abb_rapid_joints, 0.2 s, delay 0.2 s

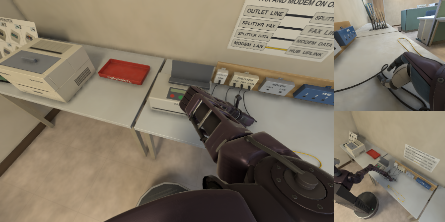R joints 66 3 127 74 6 17 -7, 344 -565 34, 32 -65 -69, -90 -44 0, 15, tips 13 20 104, 13 58 105, 5 37 63, -9 34 55, -18 33 50. Torso joints 686. Base. Head -19 55. Camera 119 -25 656, 54 -18 -82, -32 -95 0
MoveAbsJ [66.5,2.7,126.6,73.7,5.7,16.6,-6.6], vmax, fine, tool0;
g_MoveTo 14.5;
Set_thumb [12.9,20.3,104.3];
Set_index [12.7,58.2,105.2];
Set_middle [5.0,36.7,62.6];
Set_ring [-8.7,34.0,55.4];
Set_little [-17.9,33.0,50.1];
Set_torso [685.9];
Set_base [0.0,0.0,0.0];
Set_head [-18.7,55.2];

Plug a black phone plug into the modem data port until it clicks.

MoveAbsJ [63.9,11.8,128.4,52.1,7.2,36.7,-5.7], vmax, fine, tool0;
g_MoveTo 15.1;
Set_thumb [12.6,19.9,104.0];
Set_index [12.9,58.3,104.9];
Set_middle [5.0,36.6,63.2];
Set_ring [-8.7,34.3,54.6];
Set_little [-17.7,33.1,50.2];
Set_base [-0.1,-0.1,0.0];
